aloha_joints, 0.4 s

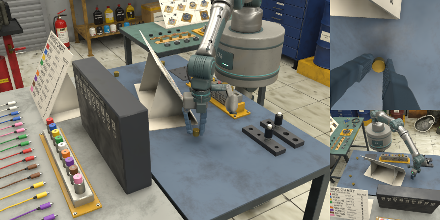R joints -39 74 47 0 59 -21, 610 466 34, -1 -1 -100, -87 50 0, 25. Torso joints 305. Base. Camera 1207 1337 726, -40 -77 -50, -88 47 -2
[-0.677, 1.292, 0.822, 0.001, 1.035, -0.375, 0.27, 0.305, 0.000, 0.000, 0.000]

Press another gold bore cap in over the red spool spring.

[-0.676, 1.183, 0.985, -0.001, 0.973, -0.401, 0.00, 0.305, 0.000, 0.000, 0.000]
